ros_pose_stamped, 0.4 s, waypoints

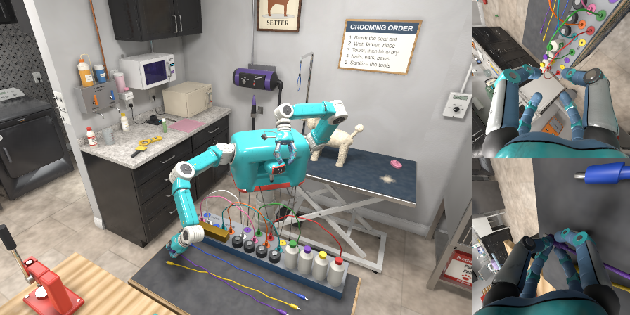R 426 -579 942, -44 -50 -75, 88 -8 -47, 7, tips 0 -5 122, 16 0 123, 0 15 123, -6 0 123. L 412 -59 1334, 59 -11 -80, -69 -58 -43, 44, tips 0 29 123, 29 0 123, 0 -29 123, -28 0 123. Base. Camera 1383 -461 1923, -86 17 -48, 20 98 -1
right_pose: {position: {x: 0.4260, y: -0.5792, z: 0.9425}, orientation: {x: 0.642, y: 0.679, z: -0.356, w: 0.009}}
right_gripper: {position: 0.0067}
right_thumb: {thumb_x: 0.0000, thumb_y: -0.0050, thumb_z: 0.1219}
right_index: {index_x: 0.0156, index_y: 0.0000, index_z: 0.1229}
right_middle: {middle_x: 0.0000, middle_y: 0.0151, middle_z: 0.1226}
right_ring: {ring_x: -0.0061, ring_y: 0.0000, ring_z: 0.1232}
left_pose: {position: {x: 0.4119, y: -0.0587, z: 1.3343}, orientation: {x: -0.834, y: 0.450, z: -0.304, w: 0.096}}
left_gripper: {position: 0.0445}
left_thumb: {thumb_x: 0.0000, thumb_y: 0.0285, thumb_z: 0.1229}
left_index: {index_x: 0.0286, index_y: 0.0000, index_z: 0.1227}
left_middle: {middle_x: 0.0000, middle_y: -0.0294, middle_z: 0.1229}
left_ring: {ring_x: -0.0285, ring_y: 0.0000, ring_z: 0.1233}
base: {forward: 0.0000, left: 0.0000, turn_left: 0.000}

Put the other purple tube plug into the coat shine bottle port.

right_pose: {position: {x: 0.4297, y: -0.5769, z: 0.9494}, orientation: {x: 0.640, y: 0.680, z: -0.357, w: 0.011}}
right_gripper: {position: 0.0000}
right_thumb: {thumb_x: 0.0000, thumb_y: 0.0024, thumb_z: 0.1175}
right_index: {index_x: 0.0014, index_y: 0.0000, index_z: 0.1158}
right_middle: {middle_x: 0.0000, middle_y: 0.0028, middle_z: 0.1165}
right_ring: {ring_x: 0.0080, ring_y: 0.0000, ring_z: 0.1141}
left_pose: {position: {x: 0.4119, y: -0.0587, z: 1.3342}, orientation: {x: -0.834, y: 0.450, z: -0.304, w: 0.096}}
left_gripper: {position: 0.0448}
left_thumb: {thumb_x: 0.0000, thumb_y: 0.0286, thumb_z: 0.1228}
left_index: {index_x: 0.0294, index_y: 0.0000, index_z: 0.1227}
left_middle: {middle_x: 0.0000, middle_y: -0.0293, middle_z: 0.1228}
left_ring: {ring_x: -0.0286, ring_y: 0.0000, ring_z: 0.1233}
